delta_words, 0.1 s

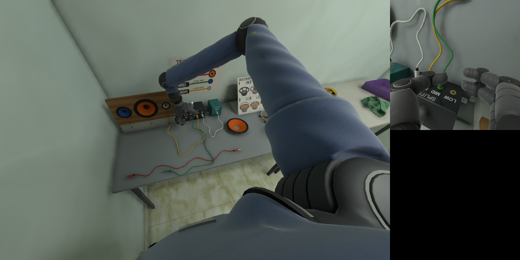R -55 690 717, 27 95 13, -88 30 -37, 28, tips 0 -26 159, 15 25 160, -15 25 160. Base. Head -25 48. Camera 767, 0 74 67, 100 0 0

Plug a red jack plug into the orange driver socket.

R left 30 up 2 near 45 tipnear 1 ccw 6 tipleft 2 close 1t500500500i500500500m500499500 B500500500 E501500
